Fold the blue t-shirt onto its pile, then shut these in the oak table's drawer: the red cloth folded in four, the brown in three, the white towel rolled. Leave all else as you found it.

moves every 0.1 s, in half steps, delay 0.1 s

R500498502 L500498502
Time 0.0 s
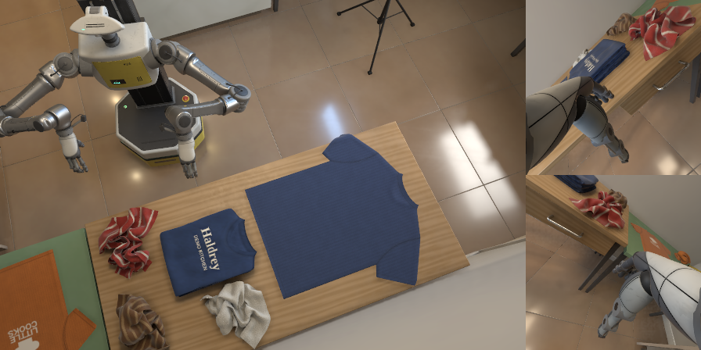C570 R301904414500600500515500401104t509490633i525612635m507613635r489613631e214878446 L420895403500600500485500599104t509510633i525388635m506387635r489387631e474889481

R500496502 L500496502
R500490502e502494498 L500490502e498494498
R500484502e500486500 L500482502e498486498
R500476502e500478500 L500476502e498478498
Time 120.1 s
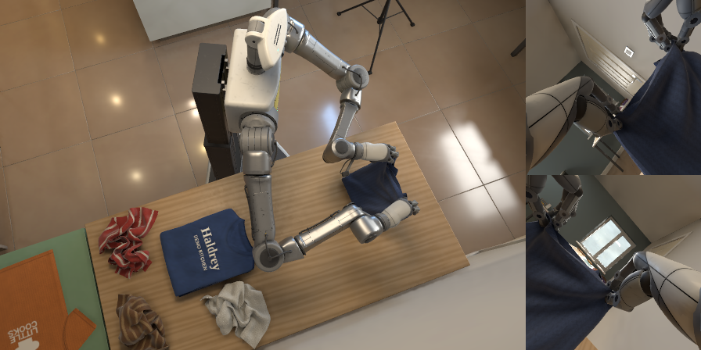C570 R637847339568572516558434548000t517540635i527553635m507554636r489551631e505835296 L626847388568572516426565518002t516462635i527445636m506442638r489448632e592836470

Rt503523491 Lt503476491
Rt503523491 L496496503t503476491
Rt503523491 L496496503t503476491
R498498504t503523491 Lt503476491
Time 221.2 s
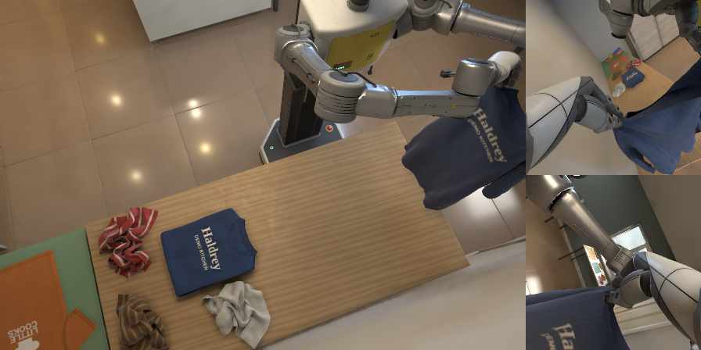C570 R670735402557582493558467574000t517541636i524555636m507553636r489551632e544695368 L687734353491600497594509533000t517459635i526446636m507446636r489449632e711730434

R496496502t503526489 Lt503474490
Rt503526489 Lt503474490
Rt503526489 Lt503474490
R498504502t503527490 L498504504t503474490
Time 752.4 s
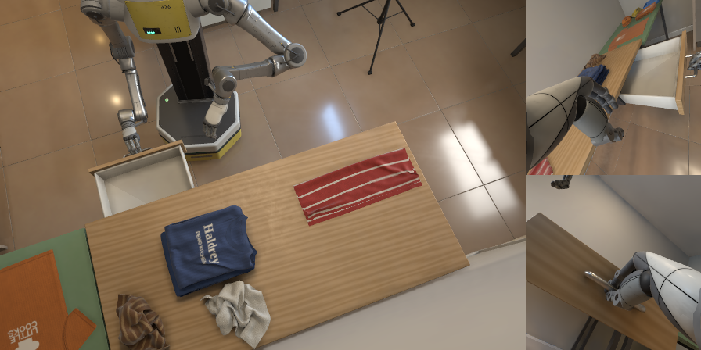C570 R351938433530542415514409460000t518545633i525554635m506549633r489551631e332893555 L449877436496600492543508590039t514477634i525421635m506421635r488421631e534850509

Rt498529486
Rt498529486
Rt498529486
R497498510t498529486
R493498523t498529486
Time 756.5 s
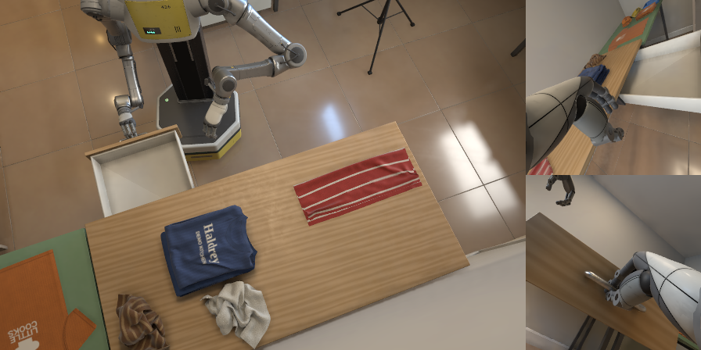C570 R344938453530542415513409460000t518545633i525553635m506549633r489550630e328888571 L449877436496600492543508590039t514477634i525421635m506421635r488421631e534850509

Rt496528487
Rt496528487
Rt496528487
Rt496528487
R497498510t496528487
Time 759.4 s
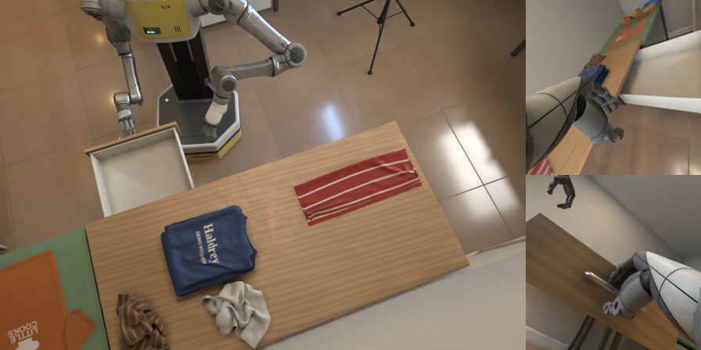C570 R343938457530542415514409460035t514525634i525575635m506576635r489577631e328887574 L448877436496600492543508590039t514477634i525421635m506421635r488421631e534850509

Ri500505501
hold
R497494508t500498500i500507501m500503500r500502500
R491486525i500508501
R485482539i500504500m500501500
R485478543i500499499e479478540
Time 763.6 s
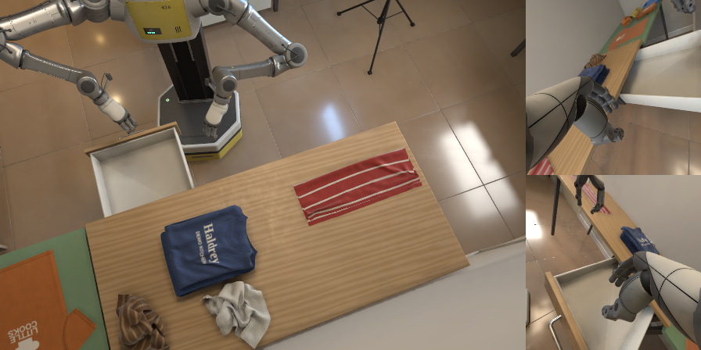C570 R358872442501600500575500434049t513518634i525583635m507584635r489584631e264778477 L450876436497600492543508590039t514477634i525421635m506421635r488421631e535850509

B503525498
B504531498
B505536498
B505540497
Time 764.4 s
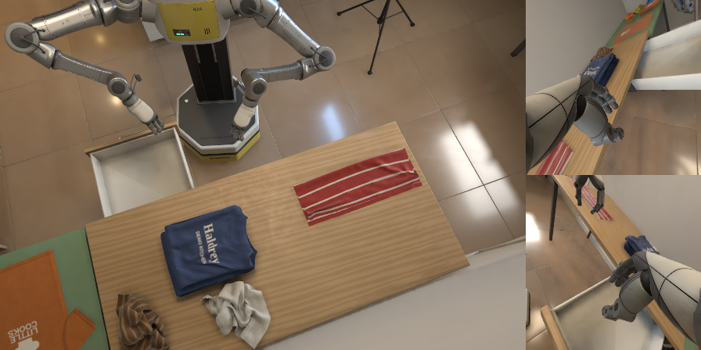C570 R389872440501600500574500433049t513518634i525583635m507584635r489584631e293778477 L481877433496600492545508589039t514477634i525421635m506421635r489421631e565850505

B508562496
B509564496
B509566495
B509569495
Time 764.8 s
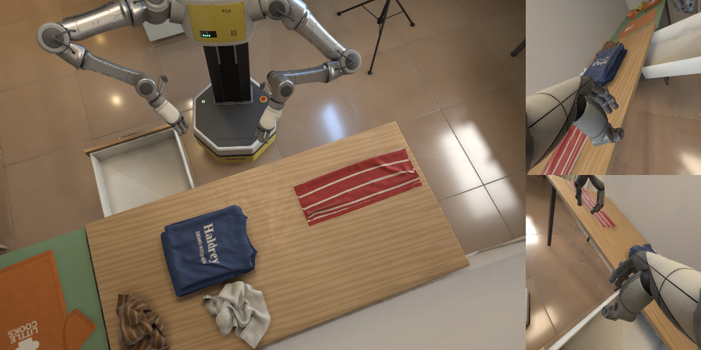C570 R416872438500600500573500432049t513518634i525583635m507584635r489584631e319778476 L507877430496600492546508588039t514477634i525421635m506421635r489421631e592850501

B509571495
B510571495
B510572495
B510572495
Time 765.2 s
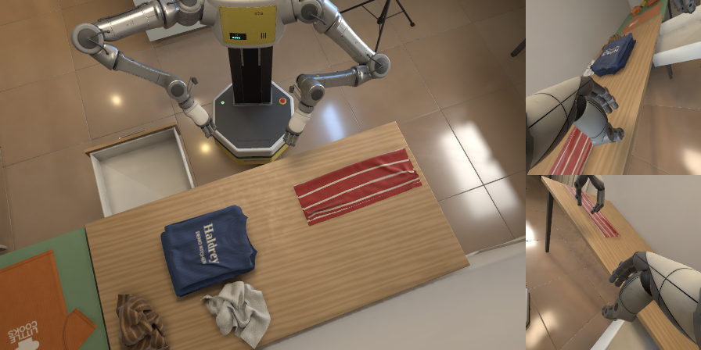C570 R445872436500600500572500431049t513518634i525583635m507584635r489584631e349779476 L537877426496600493547509588039t514477634i525421635m506421635r489421631e622850496

B509572495
B509571495
B509569495
B509567495
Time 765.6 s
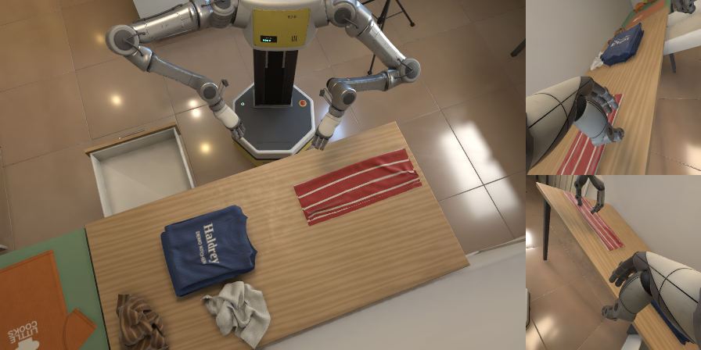C570 R475872433500600500571500430049t513518634i525583635m507584635r489584631e380778474 L566877422496600493549508587039t514477634i525421635m506421635r488421631e653850490

B509565496
B509562496
B508558496
B507555496
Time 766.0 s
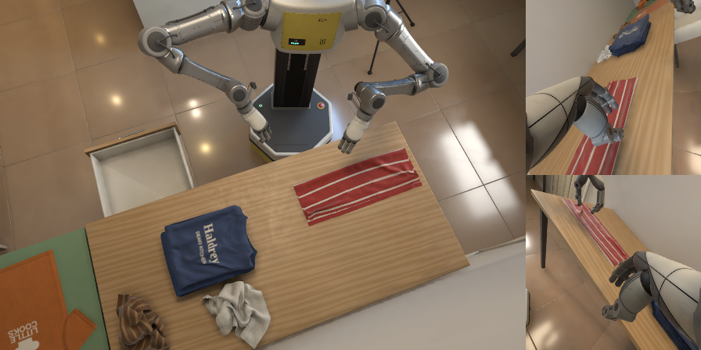C570 R502872430500600500570500429049t513518634i525583635m507584635r489584631e407778472 L593877418496600493550508586039t514477634i525421635m506421635r488421631e681850484

B506551496
B506547496
B506542497
B505537498
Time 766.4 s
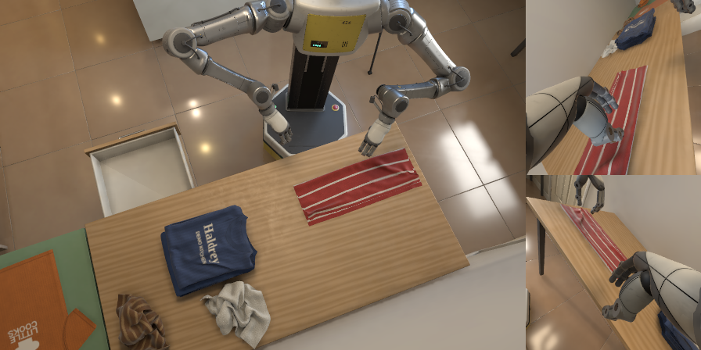C570 R525872427500600500569500428049t513518634i525583635m507584635r489584631e434778471 L616877414495600493551509586039t514477634i525421635m506421635r488421631e707850479

B504531498
B503526498
B503520498
B502514499
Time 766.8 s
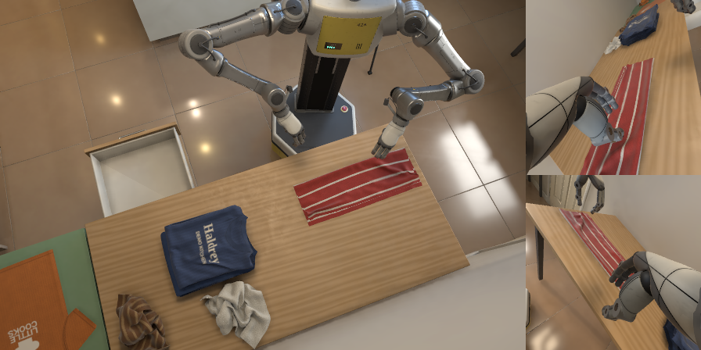C570 R535872426500600500569500428049t513518634i525583635m507584635r489584631e443778470 L626877412495600493551509585039t514477634i525421635m506421635r488421631e717850477

B501508500
hold
hold
R530498487500488502500 L497494477502506496500t500501500i500499500m500499500r500499500
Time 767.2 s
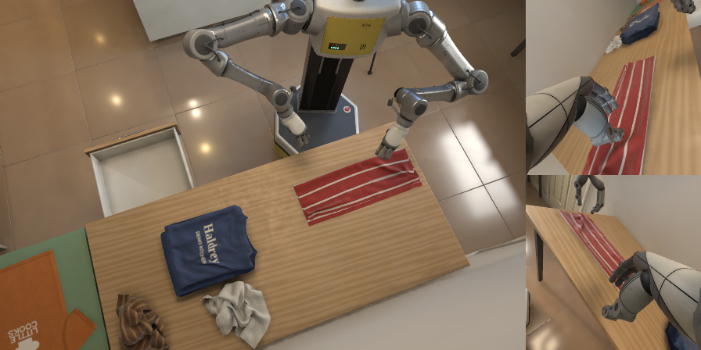C570 R538872425500600500569500427049t513518634i525583635m507584635r489584631e447778469 L629877411495600493552508585039t514477634i525421635m506421635r489421631e721850476

R566498472502476504500 L499492454507512495500t499505500i500496500m500496500r500496500
R581500463503472504500 L503492442507514495500i500495500m500495500r500495500
R581498465502472504500 L503490442506512497500
R578496469502472504500e582470419 L500486448507512495500
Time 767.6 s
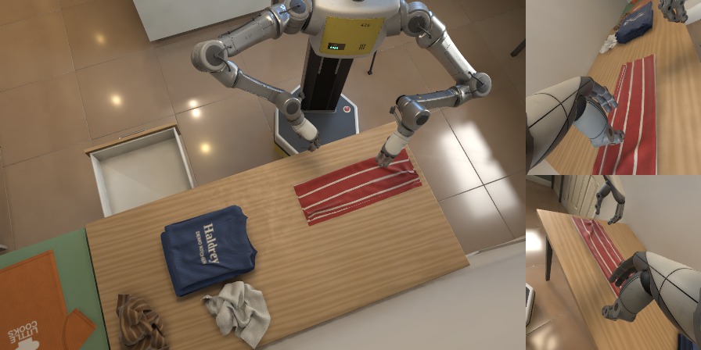C570 R553872418497600502582504443049t513518634i525583635m507584635r489584631e461775451 L629875400499600498560502580048t513481634i525417635m506417635r488416631e719843465

R576496473502474502500e592464424 L498484449507514495500
R576496471502474502500e595464433 L498486447507514495500
R576496467502472504500e600462439 L498488447505512495500
R578496467502472504500e611458445 L498488445505512495500
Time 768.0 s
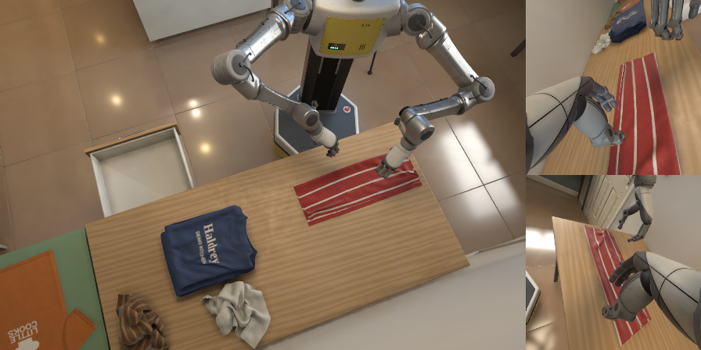C570 R568872412494600503591507459049t513518634i525583635m507584635r489584631e476769439 L628873390504600503567495574049t513482634i525416635m506416635r488416631e716837457

R572496470500476502500e610458457 L500488450504512497500
R542496483500484500500e571474476 L499490472502508498500
R512496497e523494493 L499494494
R497496506498500500500e502504498
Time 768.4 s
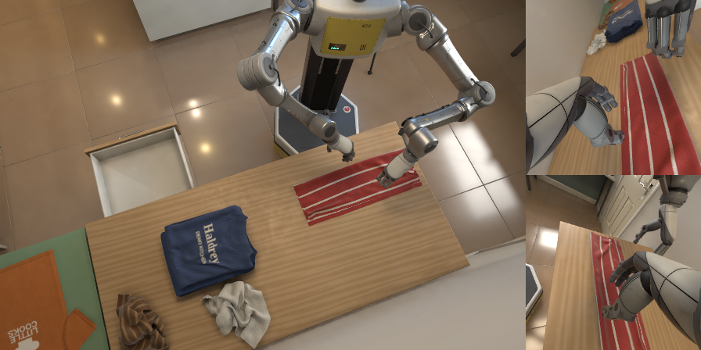C570 R581872406492600503596509473049t513518634i525583635m507584635r489584631e497760430 L629872381506600506572491569049t513482634i525416635m506416635r488416631e712832449

Re502506498
R498500502
hold
hold
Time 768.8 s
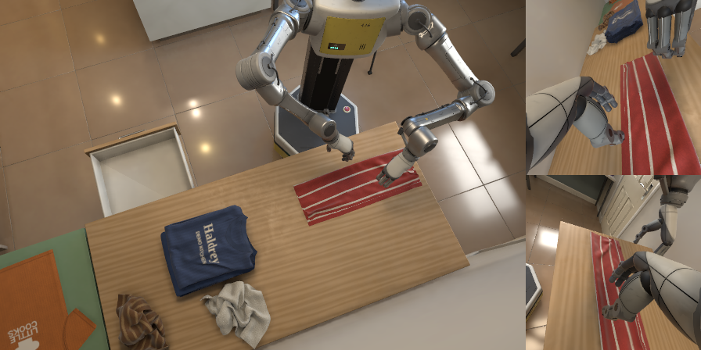C570 R580872407492600502596509473049t513518634i525583635m507584635r489584631e497761430 L629871381506600506572491569049t513482634i525416635m506416635r488416631e712832449

hold
R500500504 L500498504
hold
R500500502
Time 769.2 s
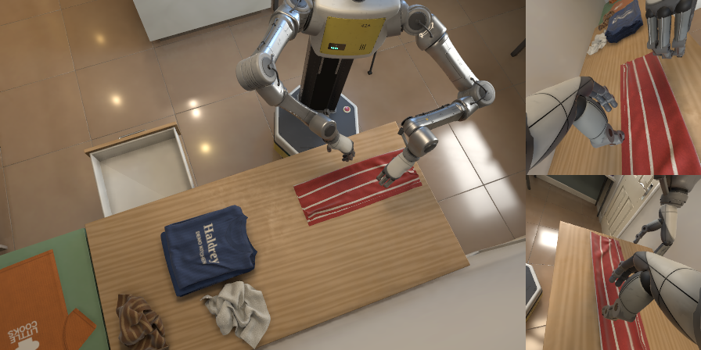C570 R580872407492600502596509473049t513518634i525583635m507584635r489584631e497761430 L629872381506600506572491569049t513482634i525416635m506416635r488416631e712832450

hold
hold
R516520498500486498500t500497500i500503500m500503500r500503500 L489520493500510502500t499503500i500497500m500497500r500497500
R535540492500474496500 L478542481498520504500
R544550487500470496500r500503500 L477550475498522504500
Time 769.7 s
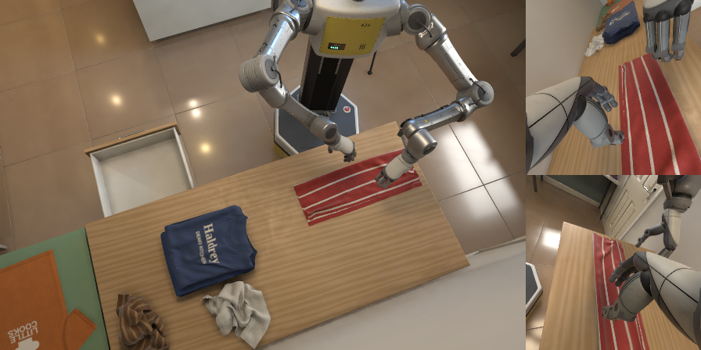C570 R583875406492600502598508480052t513517634i525585635m507585635r489585631e499762429 L627875380506600505575492565052t513483634i525415635m507415635r488414631e712833449

R544550487501468494500 L477548477498522504500
R541546491499468494500 L476546479496522503500
R539546493499468494500 L474544481496522503500
R539548491498468496500 L474546481496522503500
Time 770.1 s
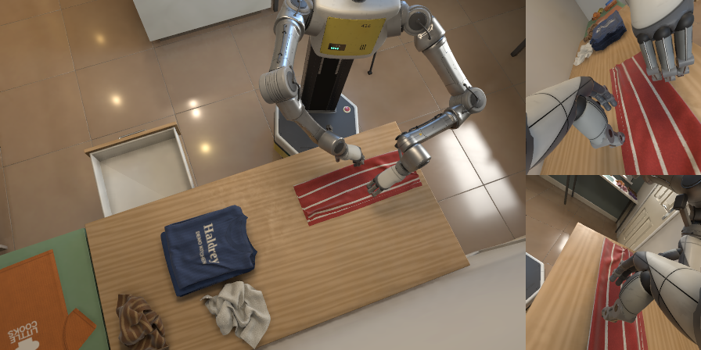C570 R594888403496600501600504507055t513515634i525586635m507587635r488587631e518770421 L621887373504600503587496550055t513485634i525413635m507413635r488413631e704838445

R542548489498470496500 L475546477497522506500
R542548489501470494500 L475548477497522506500
R537548490500470496500 L476550481496520503500
R523558497498482498500 L485558490498512502500
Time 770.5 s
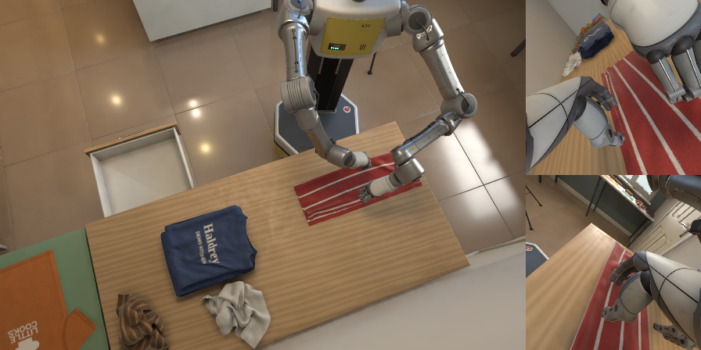C570 R602897400499600501596500528055t513515634i525586635m507587635r488587631e531777419 L617897368501600501593499536055t513485634i525413635m507413635r488413631e698841442

R506564501 L496562498498504500500
R498546502 L498544504
R496522502 L498520504
R498510504 L498508504
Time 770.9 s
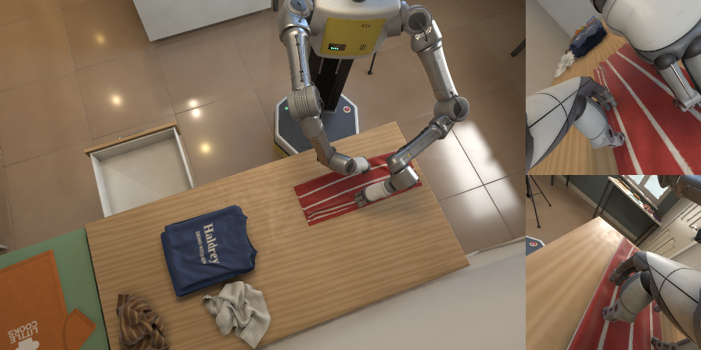C570 R604909399500600500594500533055t513515634i525586635m507587635r488587631e537790418 L615909367500600500594500533055t513485634i525413635m507413635r488413631e693846442

R500508504 L500508504
R500508502 L500508502
R498508502 L500508502
L500506502500500500500
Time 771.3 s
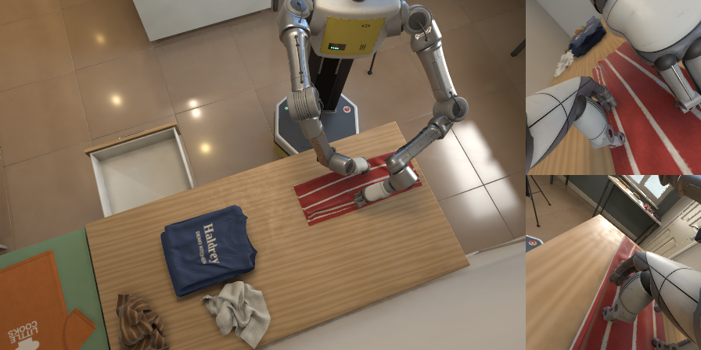C570 R605911400500600500595500533055t513515634i525586635m507586635r488587631e537792418 L615910368500600500594500533055t513485634i525413635m507413635r488413631e692847443

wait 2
Ri500501501
Rt501504500i500497501m500497501r500496500 Lt501496500i500503500m500503500r500503500
Rt501506500i500495500m500495500r500495500 Lt501494500i500505500m500505500r500505500
Rt501505500m500495500r500495500 L500506502
R496506502t501505500i500494500m500495500r500495500 L500506502i500505500m500504500r500505500
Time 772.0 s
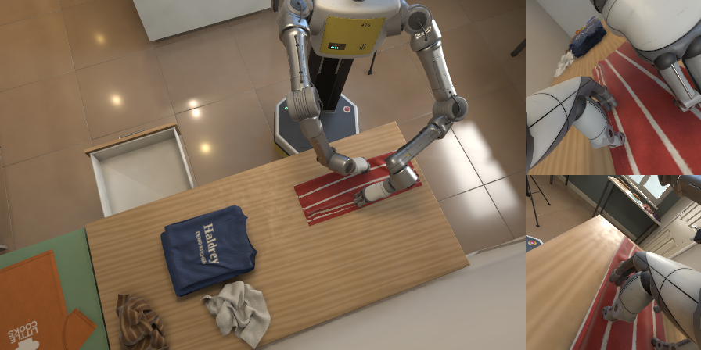C570 R605911400500600500595500533051t513517634i525585636m507585635r489584632e537792418 L615910367500600499594500533052t513484634i525415635m507415635r488415631e692847442

Ri500495500m500495500r500495500 Lt501495500i500504500m500504500r500505500
Ri500495500m500495500r500495500 Li500504500m500504500r500505500
Rt501505500i500494500m500495500r500495500 Li500504500m500504500r500505500
Rm500495500r500495500 Lt501495500i500504500m500504500r500505500
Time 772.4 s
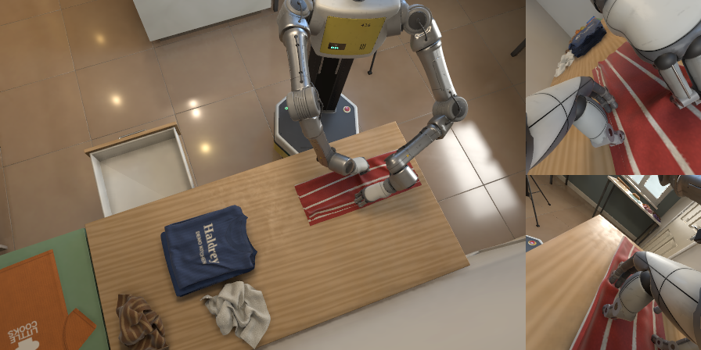C570 R605911400500600500595500533043t514520634i525580635m507579635r489578631e537792418 L615910367500600500594500533045t513481634i525420635m507420635r489422631e692847442

Rt501505500i500495500m500495500r500495500 Li500504500m500504500r500505500
Rt501505500i500494500m500495500r500495500 Lt501495500i500504500m500504500r500505500
Rt501506500i500494500m500495500r500494500 Lt501495500i500504500m500504500r500505500
Rt501506500i500494500m500495500r500494500 Lt501495500i500504500m500504500r500505500
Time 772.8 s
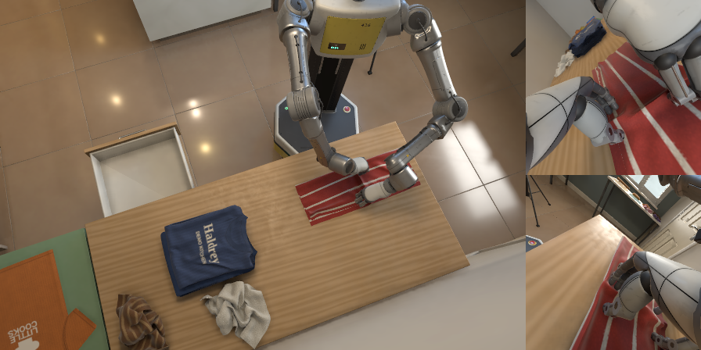C570 R605911400500600500595500533035t514523635i525575636m507574635r489572632e537792418 L615910367500600500594500533039t514479634i525423635m507424635r489428631e692847442

Rt501506500i500494500m500495500r500494500 Lt501494500i500505500m500504500r500505500
Rt501507500i500494500m500495500r500494500 Lt501494500m500504500r500505500
Rt501507500i500494500m500495500r500494500 Lt501494500i500505500m500504500r500505500
Rt501508500i500493500m500495500r500494500 Lt501494500i500505500m500504500r500505500
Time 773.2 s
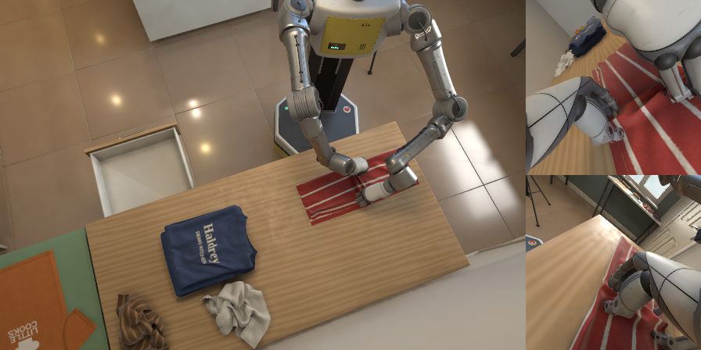C570 R605910400500600500595500533025t515527635i525569636m507568635r489565632e537792418 L615910367500600500594500533032t514476634i525427635m507429635r489434631e692847442

Rt501506499i500493500m500495500r500494499 Lt501493500i500505500m500504500r500505500
Rt501504499i500493500m500495500r500494499 Lt501493500i500506500m500504501r500505500
Ri500493500m500494500r500494500 Lt501493500i500506500m500504501r500505500
R498508502i500496499m500494499r500495500 Lt501493500i500507500m500505500r500505500
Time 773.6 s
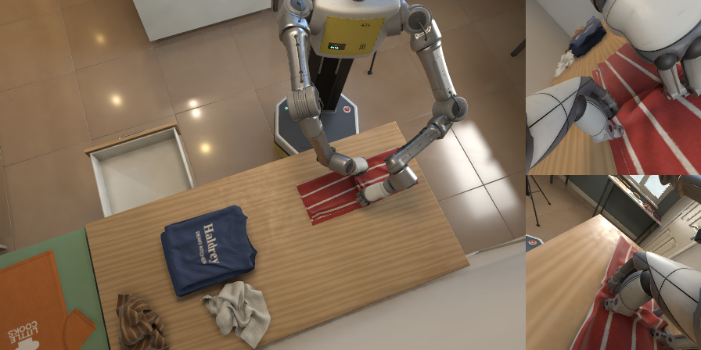C570 R605910400500600500595500533016t515530635i525562636m507563636r489558631e537791418 L615910367500600500594500533023t515471635i525431636m507433635r489440631e692847442

Ri500499499m500494499r500495500 Lt501494500i500507500m500506500r500505500
Rm500494499 Lt501493499i500507499m500506499r500506500
Rt501508499i499496499m500498499 Lt501493499i499508499m500506499
Rt502516496i499492497m499497498 Lt501493499i499508499m500506499
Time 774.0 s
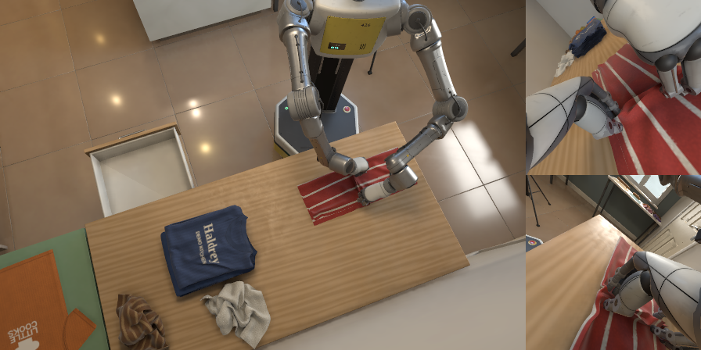C570 R605910400500600500595500533013t515529635i525559636m507559636r489553632e537792418 L615910367500600500594500533011t516466635i525438636m507440636r489446632e692847442

Rt503524493i498487496m499494497 Lt500498499m500505500
Rt503526492i498487495m499493497 Li500502499m500506500
Rt502520493 Lm499506499
Rt502520493m500494497 Lt501491498i499505498m499502498
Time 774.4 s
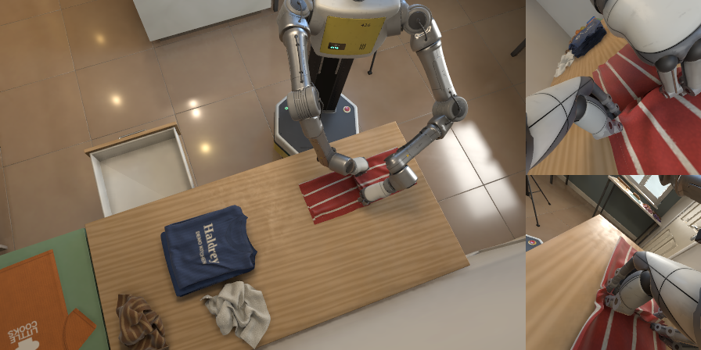C570 R605910400500600499594500533003t516537634i525555635m506557635r489553632e537792418 L615910367500600500594500533007t516466635i525443636m507444636r489449632e692847442

Rt502520493i497489496m500493497 Lt502482496i498510497m499503498
Rt502520493 Lt503475492i497514495m500505497
Rt502521493 Lt503475492m500506497
Rt502521493i497488495m499493497 Lt502477492
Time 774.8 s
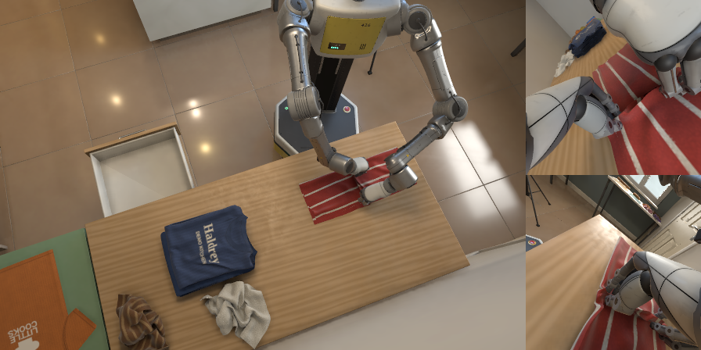C570 R605910400500600499595500533002t516537634i525554635m507557635r489553632e537792418 L615910368500600500594500533002t516463634i525444636m506444635r489449632e692847442

Rt502522492 Lt502477492i497513495
Rt502522492 Lt503477492m499507497
Rt502522492m500492497 Lt503477492
Rt502522492 Lt503477491i497514494
Rt502522492 Lt503476491
Rt502522492 Lt503476491
Rt502523492 Lt503476491
